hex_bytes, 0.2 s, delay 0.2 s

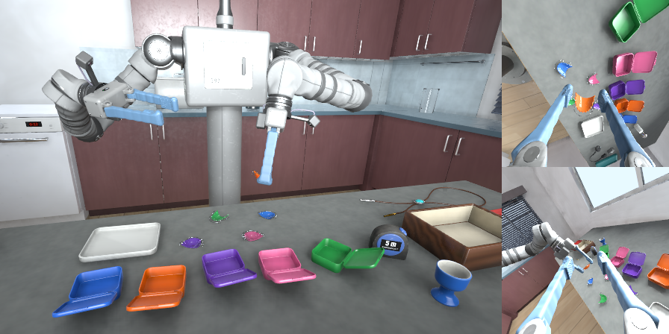R -189 77 591, 96 12 -23, -26 34 -90, 50. L 43 234 608, -15 95 -28, -10 -29 -95, 54. Camera 366, 1 33 95, 100 -3 0

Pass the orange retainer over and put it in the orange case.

83085E8987E67F59489867328AD7D87A969672F9AE
